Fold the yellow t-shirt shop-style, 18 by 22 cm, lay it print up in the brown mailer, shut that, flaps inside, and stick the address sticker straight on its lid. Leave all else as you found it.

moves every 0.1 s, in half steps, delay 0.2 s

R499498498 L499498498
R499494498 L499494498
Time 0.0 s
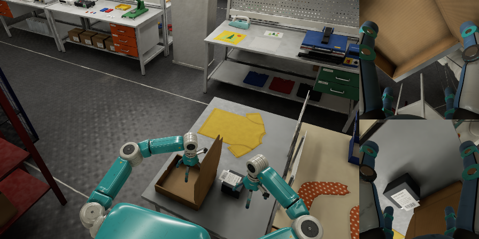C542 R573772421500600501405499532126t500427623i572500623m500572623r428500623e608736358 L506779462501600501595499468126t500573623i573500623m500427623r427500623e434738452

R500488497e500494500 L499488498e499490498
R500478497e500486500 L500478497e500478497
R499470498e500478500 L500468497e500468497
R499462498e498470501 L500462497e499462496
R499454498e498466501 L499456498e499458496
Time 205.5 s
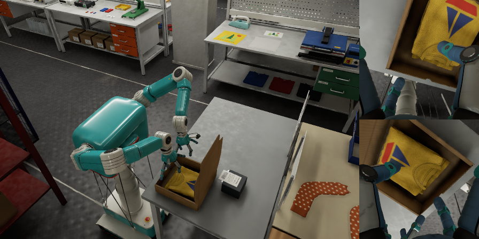C542 R484779467526596487427528563070t500458623i594500610m500541623r406500610e423708421 L501788503517597483558476422069t500541623i594500611m500459623r406500610e496706578

R533428490480492474500r497500497 L532476524486526480500
R538426490478492475500 L534476523486526478500
R542424490479492477500r497500497 L536476522486526478500
R546422493479492477500r497500497 L536476522486526480500
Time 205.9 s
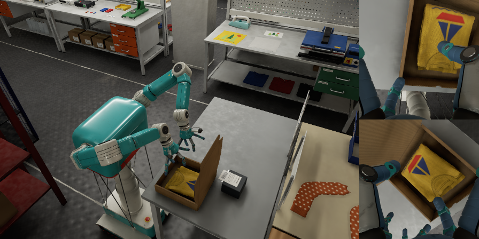C542 R492763464545586476432550553070t500458623i596500608m500541623r407500611e419700426 L509783508527591469538460416069t500542623i596500609m500459623r404500608e495706591

R551424494481494476500 L538478521486526480500
R554428495481494476500 L539478520486526478500
R553436493479492477500 L539476520486526478500e490514555
R550450493479492477500 L539478519486526480500
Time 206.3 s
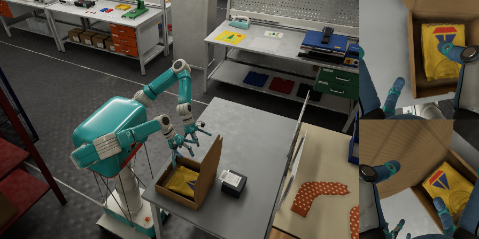C542 R504747462560573467439568541070t500458623i596500608m500541623r407500612e419696431 L518779512533582454513447416069t500542623i596500609m500459623r404500608e494710604

R548464489482494478500 L540478518486526480500
R545480486486496480500e510504515 L543482519486526480500
R542490485490498485500e513508512 L544480516486526480500
R539494485493498490500e516512510 L546480515487526480500
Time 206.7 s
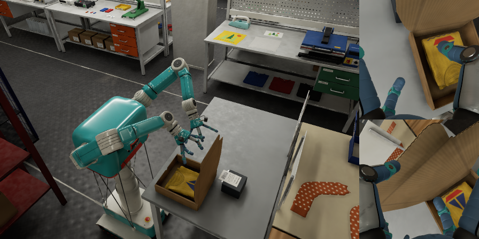C542 R515739460572558461450582528070t500458623i596500608m500541623r408500612e421696435 L527774515534572439489439422069t500542623i596500609m500459623r404500608e492714615

R538496483495500491500 L546480515486526478500
R535498485495500491500 L542484512486524480500
R529498486495500491500 L539486511488522481500
R523498488496500493500 L533488508490518485500
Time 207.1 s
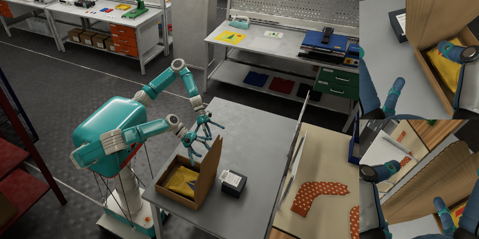C542 R524738456576551459455586524070t500458623i596500608m500541623r408500612e424699437 L537771518532560426466435432069t500542623i596500609m500459623r404500608e491719621

R518498491497500495500 L526488507492514488500
L513492504496508493500
hold
R497496499
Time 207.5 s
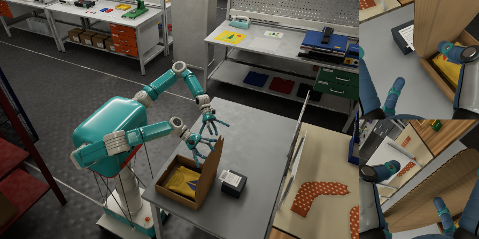C542 R528738454578547458459588522070t500458623i596500608m500541623r408500612e426701437 L543769519529553420454435440069t500542623i596500609m500459623r404500608e492725624

hold
R498498501
R498504501499500498500
R496510502498500496500
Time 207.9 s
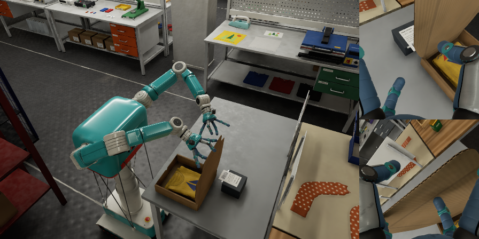C542 R528738454578547458459588522070t500458623i596500608m500541623r407500612e426701437 L543769519529553420454435440069t500542623i596500609m500459623r404500608e492725624

R496518502496500493500
R496522502495500491500
R495522503495500491500
R493522504495500489500
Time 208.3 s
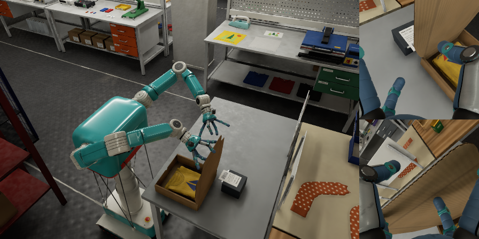C542 R528742454580542457463591520070t500458623i596500608m500541623r407500612e427702437 L542769519529553420454435440069t500542623i596500609m500459623r404500608e492725624

R493522504490500485500
R491522505488500481500e509504513
R492516506490500480500
R492508506490500480500
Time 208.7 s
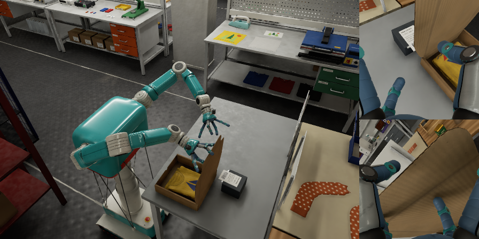C542 R527747455584531455473595514070t500458623i596500608m500541623r408500612e428703438 L542769519529553420454435440069t500542623i596500609m500459623r404500608e492725624

R491506505490500480500
R491506505490500480500t500503500
R493506504488500481500
R493508504488500481500t500503500m500498501
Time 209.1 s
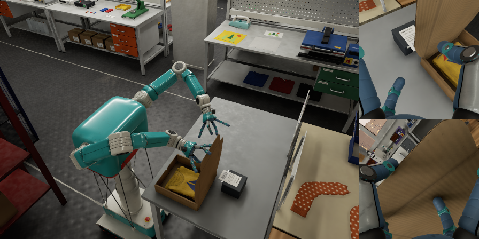C542 R525748456587515454487599508072t500455623i596500608m500540623r408500612e430704439 L542769519529553420454435440069t500542623i596500609m500459623r404500608e492725624

R493510504490502480500t500509499i499500501m500490499r498500498
R493512504489502479500t500517497i497500503m500480496r501500500
R495512503487500480500t500526494i496500504m500471490r502500502e518520518
R495516503488500481500i495500504m500476492r503500502e519522520
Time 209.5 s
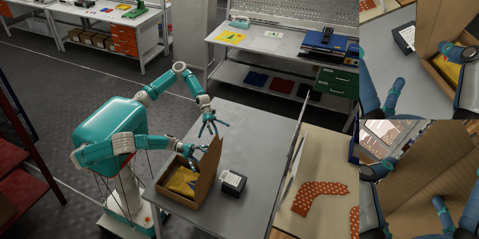C542 R523749457588499453501600500068t500453624i595500609m500534622r409500613e433707442 L542769519529553420454435440069t500542623i596500609m500459623r404500608e492725624

R493524504488500481500t500517497i495500504m500494499r503500502e522528520
R493534504489500483500t500504501i503500497m500524508r496500497
R495542503491502487500t500502501m500528508
R492544502493502490500i505500496m500523505r492500494
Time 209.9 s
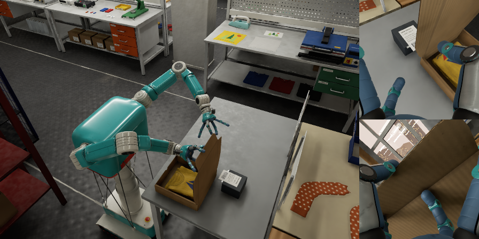C542 R522750458587481454517598492053t500453623i591500613m500519618r411500614e436711445 L542769520529553420454435440069t500542623i596500609m500459623r404500608e492725624

R491540505495502494500t500512499m500515501
R489536505t500515499m500505500r497500497
R491532505502500504500t500516498
R493528504504500507500t500515498m500499500r498500498
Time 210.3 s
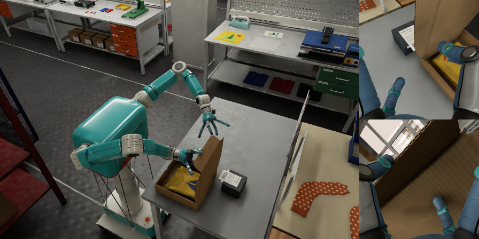C542 R520757459585474454523597488078t500452624i596500608m500543623r405500610e440717448 L542769519529553420454435440069t500542623i596500609m500459623r404500608e492725624

R495522503t500513498r498500498
R496518502501502506500
hold
Rt500508499
